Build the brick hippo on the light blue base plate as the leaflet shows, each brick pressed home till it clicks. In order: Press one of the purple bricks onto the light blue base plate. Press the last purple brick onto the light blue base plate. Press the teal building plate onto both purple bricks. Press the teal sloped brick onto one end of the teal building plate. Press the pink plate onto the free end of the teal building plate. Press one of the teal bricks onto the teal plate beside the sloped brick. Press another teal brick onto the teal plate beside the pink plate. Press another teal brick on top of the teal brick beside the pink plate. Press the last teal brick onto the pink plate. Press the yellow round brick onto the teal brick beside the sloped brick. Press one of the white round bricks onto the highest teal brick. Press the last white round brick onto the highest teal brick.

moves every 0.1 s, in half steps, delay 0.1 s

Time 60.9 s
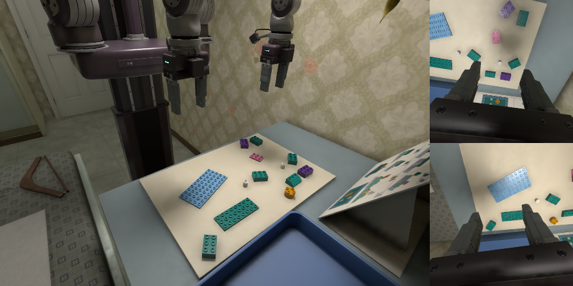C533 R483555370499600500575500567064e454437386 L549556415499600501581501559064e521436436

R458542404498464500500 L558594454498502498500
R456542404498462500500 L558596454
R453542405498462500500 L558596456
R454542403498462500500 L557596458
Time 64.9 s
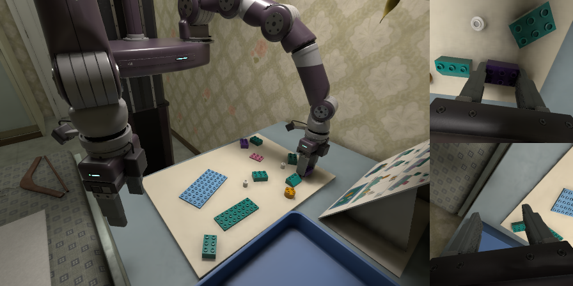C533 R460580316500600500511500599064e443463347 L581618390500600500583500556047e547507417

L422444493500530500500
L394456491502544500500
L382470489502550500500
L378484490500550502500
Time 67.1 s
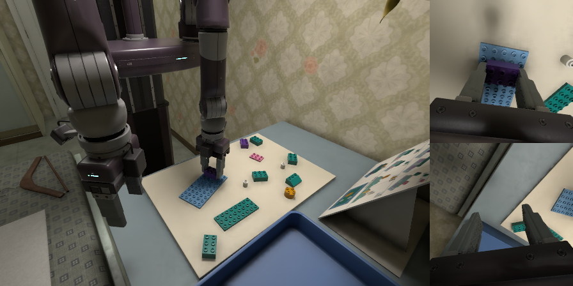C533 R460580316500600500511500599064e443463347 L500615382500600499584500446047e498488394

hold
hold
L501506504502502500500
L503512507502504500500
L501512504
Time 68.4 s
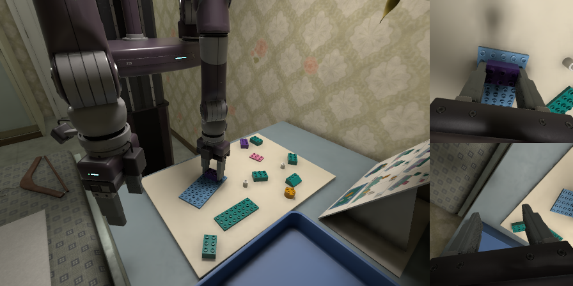C533 R460580316500600500511500599064e443463346 L501618383500600500583500445047e499491393

L500510502
L500508502
hold
hold
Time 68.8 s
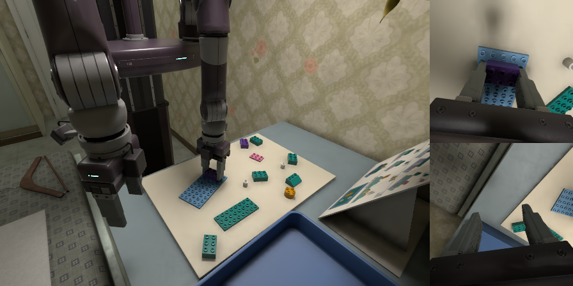C533 R460580316500600500511500599064e443463347 L501618383500600500583500445047e499491393

L498502502
L498498502
L496498499
L496500497
L502500502
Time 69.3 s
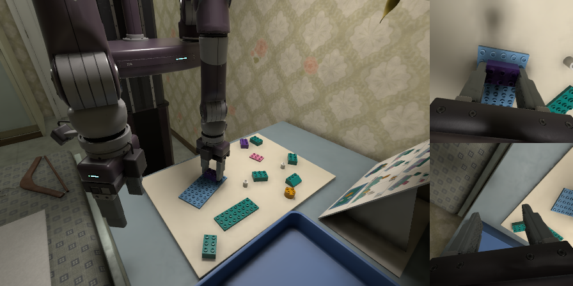C533 R460580315500600500511500599064e443463347 L500618382500600500583500445047e498491393

hold
L501500506
L499500506
L497502504
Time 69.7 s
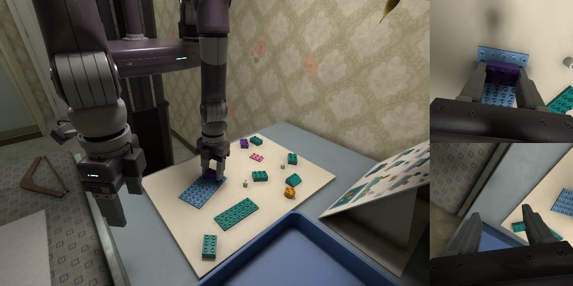C533 R460580316500600500511500599064e443463347 L500618383500600500583500445047e499491393

L498502498
L500506498
L502512500
L502518502
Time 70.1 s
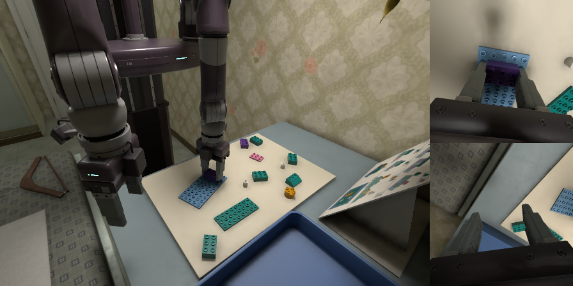C533 R460580316500600500511500599064e443463347 L500618382500600500583500445047e498491393

L502522502
hold
L502516502
L502508502
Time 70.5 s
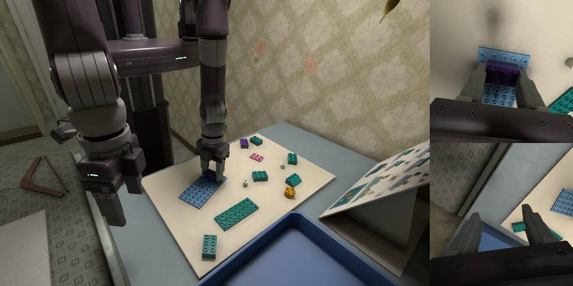C533 R460580316500600500511500599064e443463347 L500619382500600500583500445047e499492392

L502502502
L502500502
hold
hold
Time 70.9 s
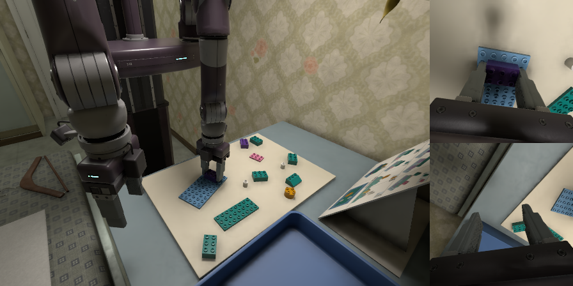C533 R460580315500600500511500599064e443463347 L500619382500600500583500445047e498492392

L500500502500500500518
hold
hold
hold
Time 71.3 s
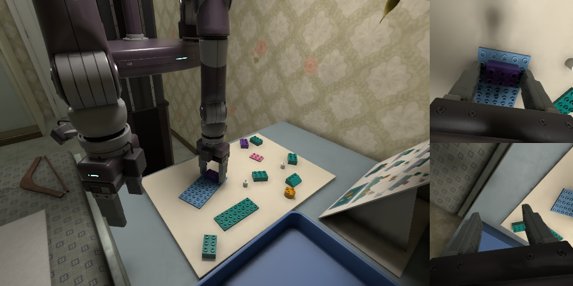C533 R460580316500600500511500599064e443463347 L500619383500600500583500445065e498492392

L500496502
L500492502
L501484504500498500500
L507468514500488500500
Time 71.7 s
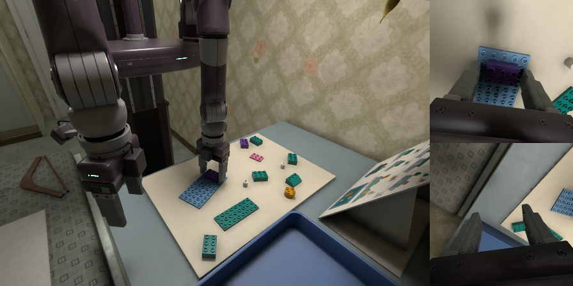C533 R460580316500600500511500599064e443463347 L500618382500600500583500445065e498491393

Re500502500 L515454527500472500500e518454503
Re500502502 L532458553500442500500e537456509
Re500502502 L546472576500414502500e557470519
L554486590500400502500
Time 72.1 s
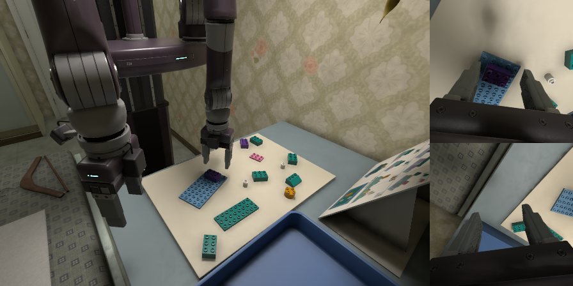C533 R460580315500600500511500599064e443463347 L505610390500600500596500472065e502483394

L555490592500396500500
L557494593500396500500
L555498592500396500500
L555500592502398500500
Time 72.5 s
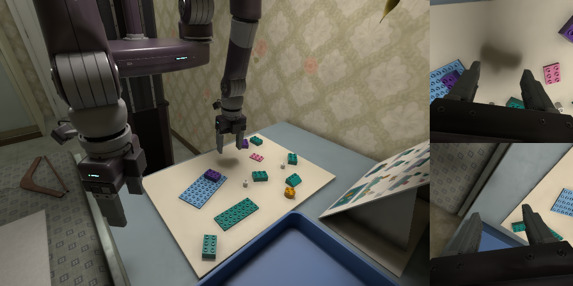C533 R460580316500600500511500599064e443463347 L517608408499600499590501544065e518481402

L555504592502398498500
L555508592502396498500
L554512590500398498500
L543518574500418498500
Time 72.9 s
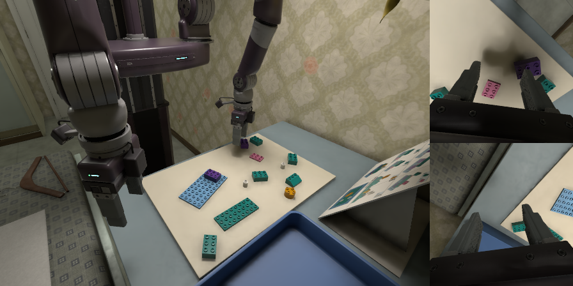C533 R460580316500600500511500599064e443463347 L528609427499600499536501593065e536482417

L530522553502442498500
L515514527502470498500
L504504509
hold
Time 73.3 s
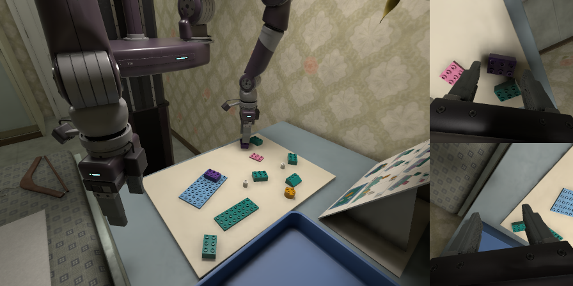C533 R460580316500600500511500599064e443463347 L533612436500600500502500600065e545486429

L498498500500500500500
hold
L500500502
L500502502
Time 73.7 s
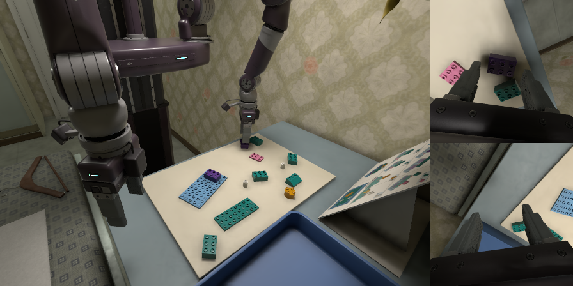C533 R460580316500600500511500599064e443463347 L533612436500600500501500600065e545486429

L500514502
L498526502
L498530502
L498526500
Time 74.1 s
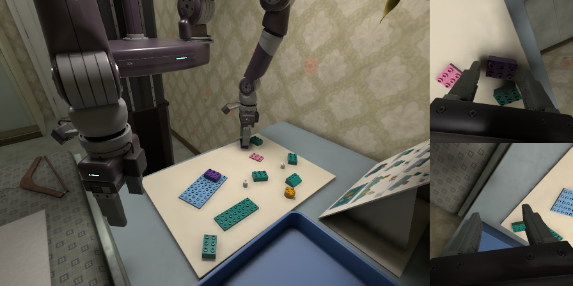C533 R460580316500600500511500599064e443463347 L533616436500600500501500600065e546490429

L498518500
L498510502
hold
hold
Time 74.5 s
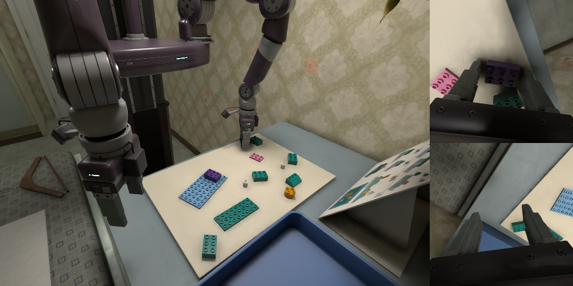C533 R460580316500600500511500599064e443463347 L533620436500600500501500600065e546494428

hold
hold
hold
L498498502
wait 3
L498498500500500500460
L498498500500500500460
L500498502500500500460
hold
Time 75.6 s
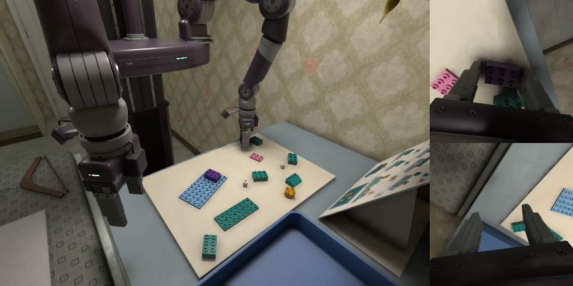C533 R460580316500600500511500599064e443463347 L533620436500600500502500600065e546494428

hold
hold
L498500500500500500490
L498500500500500500490
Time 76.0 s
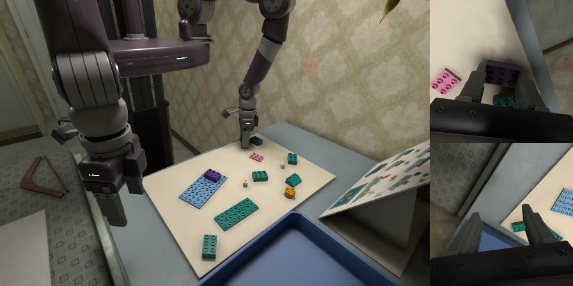C533 R460580316500600500511500599064e443463347 L533620436500600500501500600047e546494428

L493488493500496500490
L485468481500490500500
L470456455500482500500
L451458427500470500500
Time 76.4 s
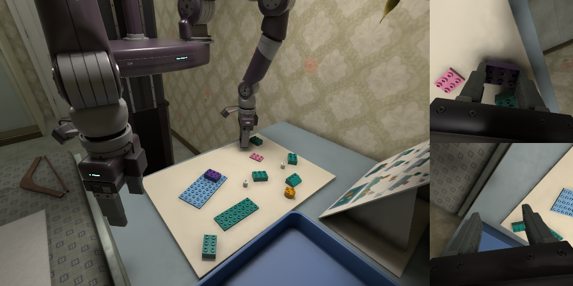C533 R460580316500600500511500599064e443463347 L532617434500600500498500600047e544491426

L437466406498462500500
L433472397498460502500
L431478397498460502500
L434484399498458502500
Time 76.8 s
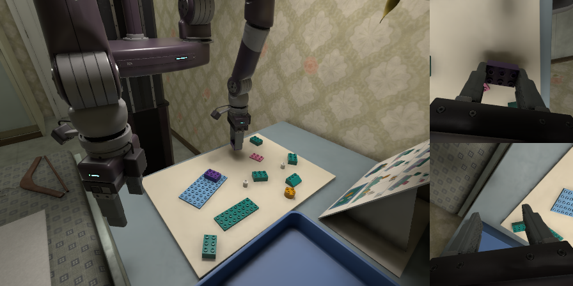C533 R460580316500600500511500599064e443463347 L521610416501600501474499596047e526483408

L434490399497458504500
L435492397497458504500
L442496409498462502500
L457498430498472500500
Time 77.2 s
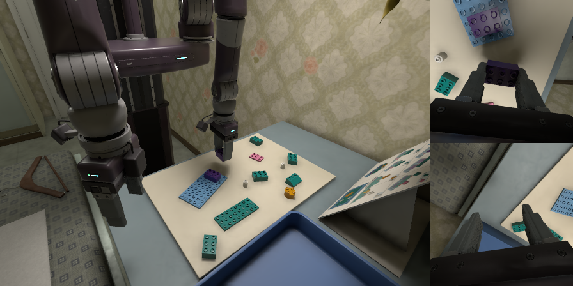C533 R460580316500600500511500599064e443463347 L507608395501600501446500584047e506480397

L468500447498478502500
L471500449498480500500
L473502452500482500500
L476504465500486500500
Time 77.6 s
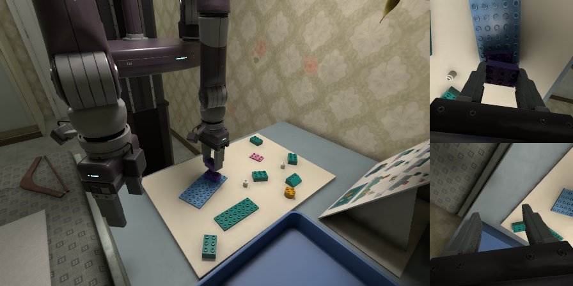C533 R460580316500600500511500599064e443463347 L500608382500600500432500573047e498481391

L485502481
hold
L500498500
hold
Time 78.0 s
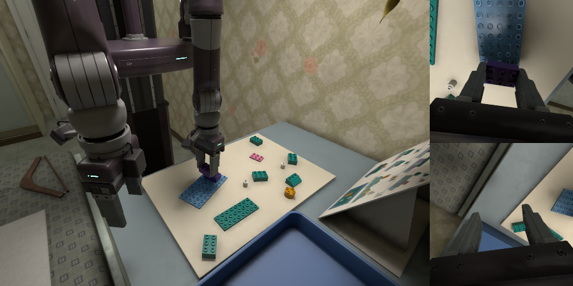C533 R460580315500600500511500599064e443463347 L496609378500600500427500569047e495482387

hold
hold
hold
hold
L502498502
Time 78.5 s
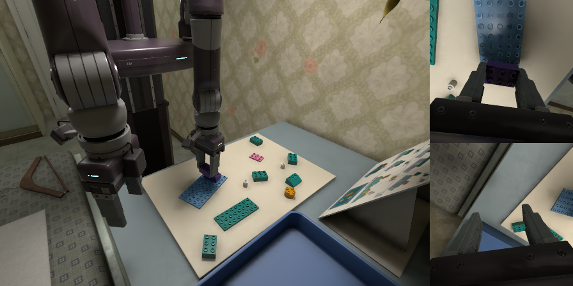C533 R460580315500600500511500599064e443463347 L496609377500600500427500569047e495482387

hold
L501498504
hold
hold
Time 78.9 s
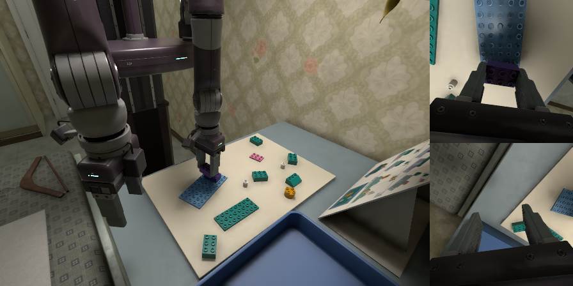C533 R460580316500600500511500599064e443463347 L497609378500600500428500569047e495482387

L490502488500492500500
L481506472500486500500
L474516458500482500500
L469526451500480498500
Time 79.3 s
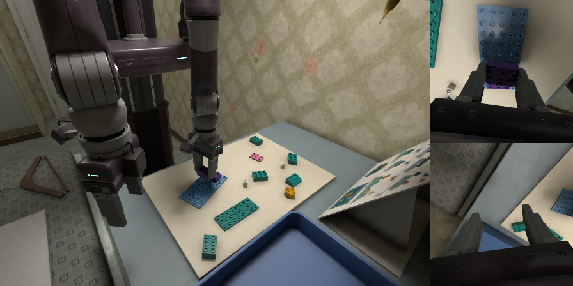C533 R460580316500600500511500599064e443463347 L494610374500600500423499564047e493483386

L474530458500482498500
L481526474498488500500
L490514488
hold
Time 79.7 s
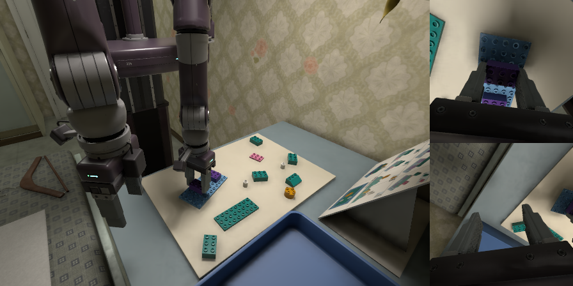C533 R460580315500600500511500599064e443463347 L489616366501600501417500555047e488490385

hold
L502498502
hold
hold
L500504500502498500500
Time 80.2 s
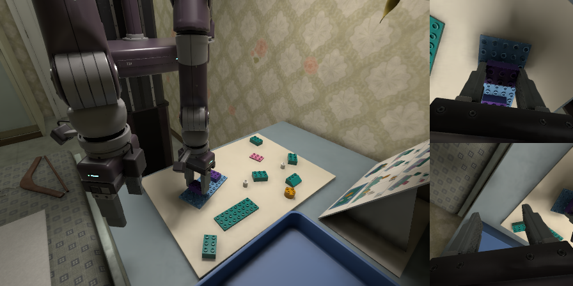C533 R460580315500600500511500599064e443463347 L489616366500600500417500555047e488491384

L502508500
L502510502
L503510507
L501510504
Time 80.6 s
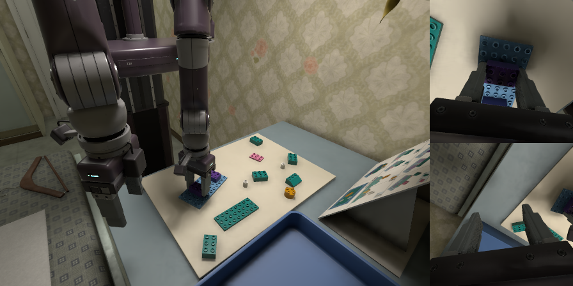C533 R460580315500600500511500599064e443463347 L489618365500600501416499554047e488493384

L501514504
L501518504
L501522504
L501518504500500500500
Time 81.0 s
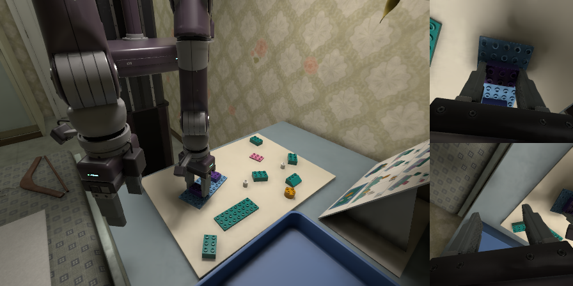C533 R460580316500600500511500599064e443463347 L489619365501600501416500555047e488494384

hold
L501510504
L501502504
hold
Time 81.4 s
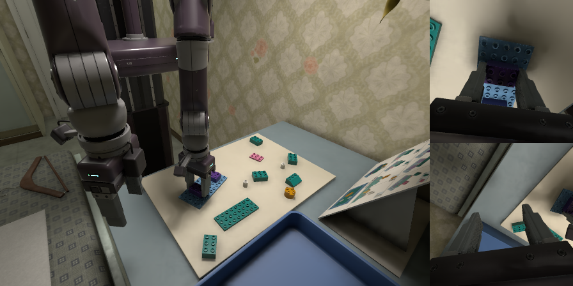C533 R460580316500600500511500599064e443463347 L489619365501600501416500555047e488494384

L501500504
hold
hold
hold
L500500502500500500518
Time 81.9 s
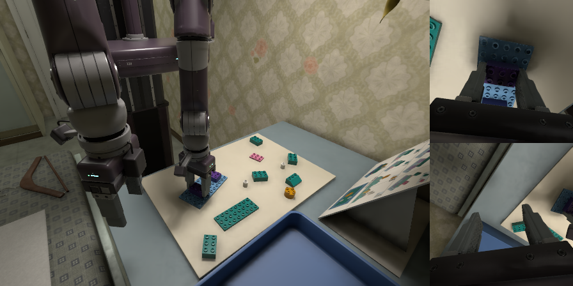C533 R460580316500600500511500599064e443463347 L490619366501600501416500555047e488494384

hold
L500500502
hold
hold
L500492502
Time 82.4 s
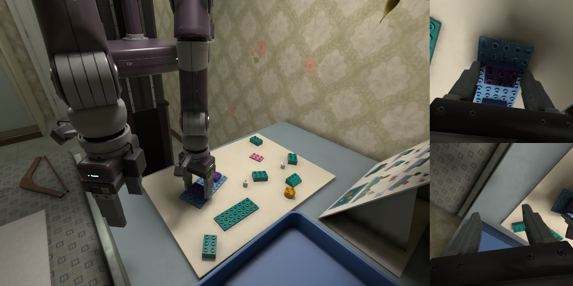C533 R460580315500600500511500599064e443463347 L490619366501600501416500555065e488494384

L502484502
L509464498500504500500
L523450488500508500500
L556454466500520500500
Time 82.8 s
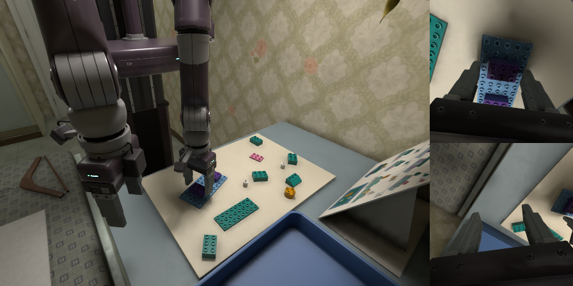C533 R460580315500600500511500599064e443463347 L491614365501600501417500556065e489491385

L587472450500532500500
L604490439500536500500
L604502439498536500500
L581514453498530500500
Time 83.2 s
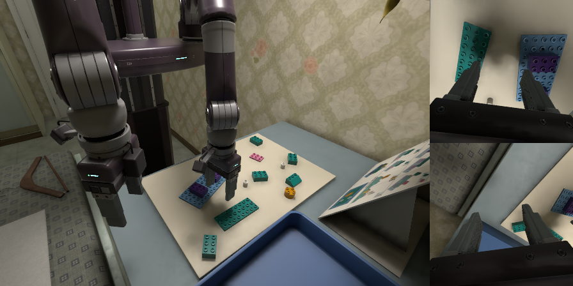C533 R460580315500600500511500599064e443463347 L508609354500600501431499573065e499489386

L555518468498520500500
L527514485498510500500
hold
hold
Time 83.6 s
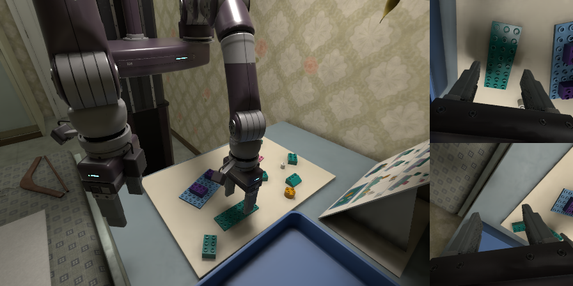C533 R460580316500600500511500599064e443463347 L518613348499600501441499581065e507498387

hold
L506518503
L510536502
L507542504
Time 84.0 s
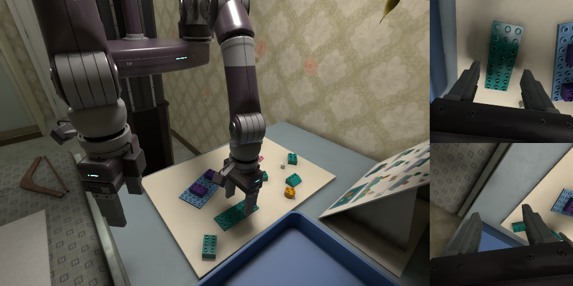C533 R460580316500600500511500599064e443463347 L519615348500600500441500581065e507500387

L502536502498502500500
L500526502
L500514502
L500506502
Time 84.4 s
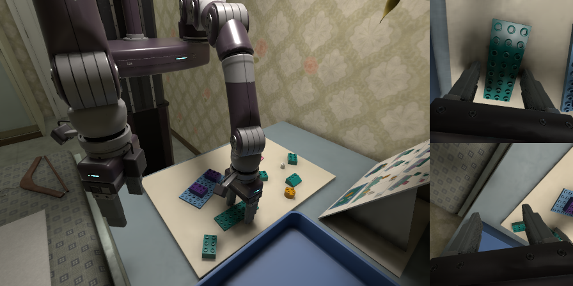C533 R460580316500600500511500599064e443463347 L519622348500600500442500581065e507508388

L500500502
hold
hold
L500500502500500500460
L500500502500500500460
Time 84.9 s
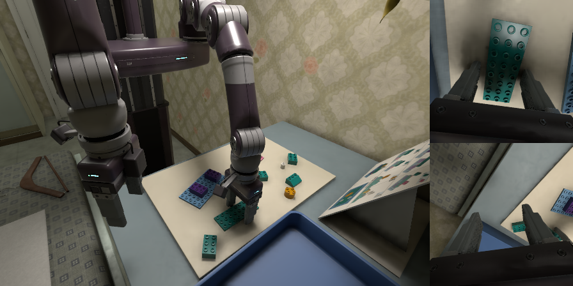C533 R460580316500600500511500599064e443463347 L519623348500600500442500581065e507509388

L500500500498500500460
L500500502498500500490
L497488504498498500490
L494466511500496500490
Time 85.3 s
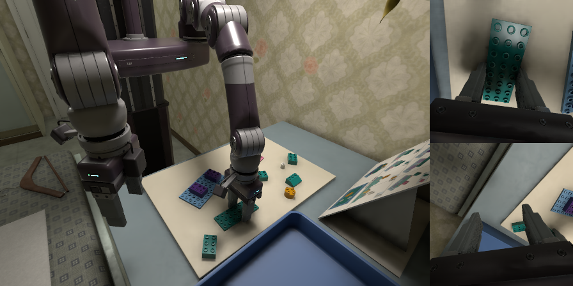C533 R460580316500600500511500599064e443463347 L519623348500600500442500581047e507509388

L479448524500490500500
L458448549500482500500
L442456566500476500500
L434466575502474500500
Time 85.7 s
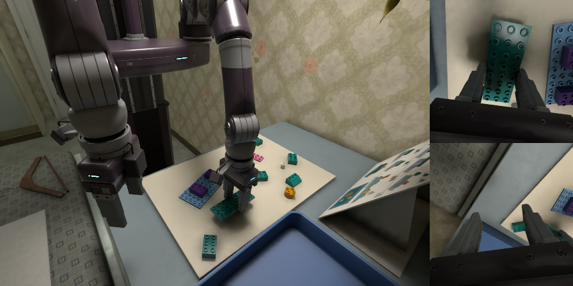C533 R460580315500600500511500599064e443463347 L515614352500600499436501577047e506496387

L432480576504472501500
L432492576502470502500
L440506566502474502500
L458518549502482500500
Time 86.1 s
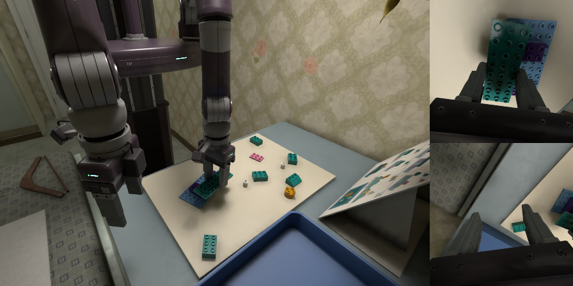C533 R460580316500600500511500599064e443463347 L501610367500600499422501563047e498485387

L476520530502490500500
L491512515
hold
hold
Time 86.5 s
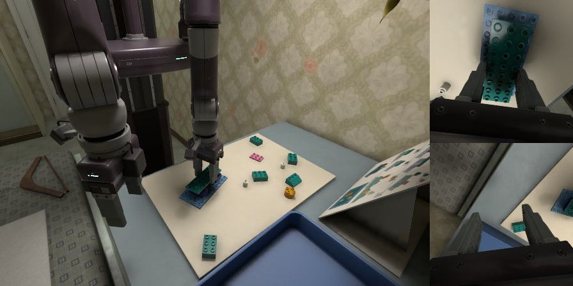C533 R460580315500600500511500599064e443463347 L495613374500600500417500555047e494487386

hold
L498504502
L498508502
L499510504
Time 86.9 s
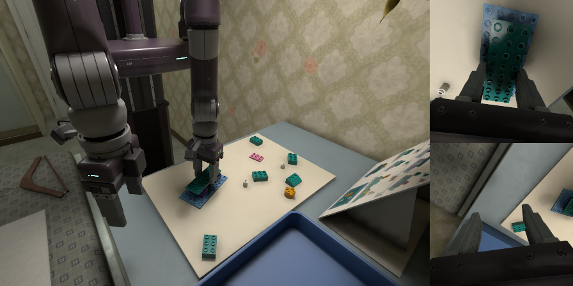C533 R460580316500600500511500599064e443463347 L495614374500600500417500556047e494487386

L503510507498500500500
L501510504
L501514504
L500518502
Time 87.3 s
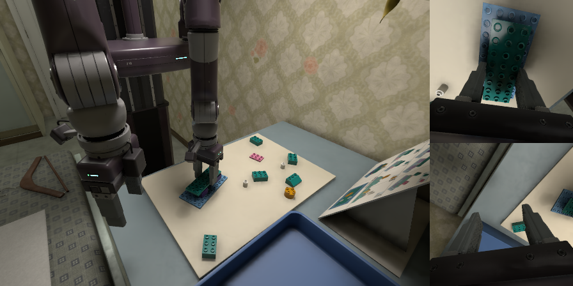C533 R460580316500600500511500599064e443463347 L495615374500600500417500555047e494488386

L500522502
L502528502
L502530502
L501532504
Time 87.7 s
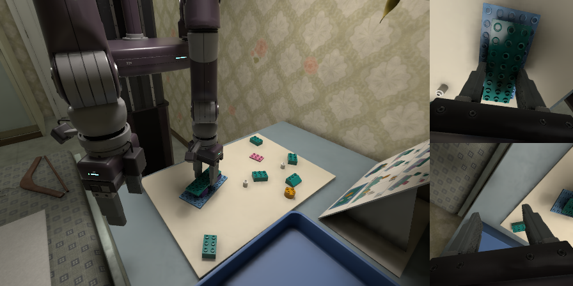C533 R460580316500600500511500599064e443463347 L495615374500600500417501555047e494489386

L501528504
L501508504
L501496504
L501494504
